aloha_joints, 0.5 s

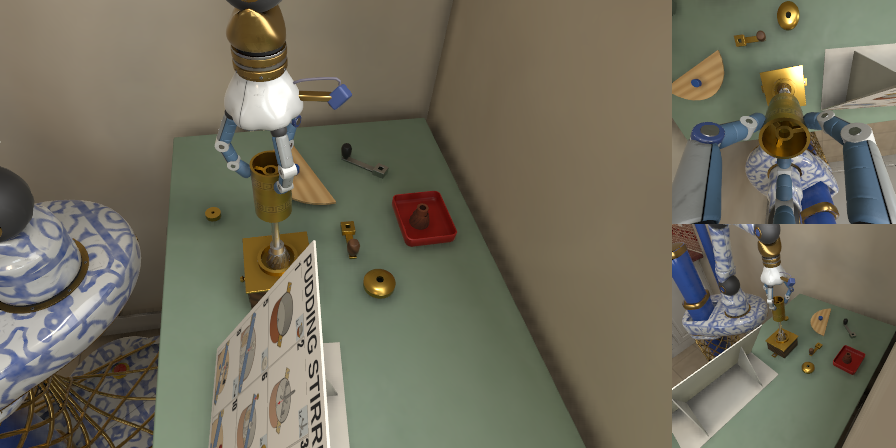R joints 27 8 -17 89 2 83 119, 358 -274 265, -1 0 -100, -96 -29 1, 47, tips 0 -32 146, 28 17 146, -26 15 146. Torso joints 489. Base. Camera 83 -666 699, 48 45 -75, 72 -69 4
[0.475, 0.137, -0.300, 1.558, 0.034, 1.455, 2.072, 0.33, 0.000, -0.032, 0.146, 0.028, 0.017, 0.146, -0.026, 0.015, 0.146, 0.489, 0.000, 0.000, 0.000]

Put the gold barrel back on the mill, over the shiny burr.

[0.469, 0.164, -0.303, 1.770, 0.046, 1.215, 2.064, 0.23, 0.000, -0.015, 0.140, 0.007, 0.004, 0.137, -0.006, 0.004, 0.137, 0.489, 0.000, 0.000, 0.000]
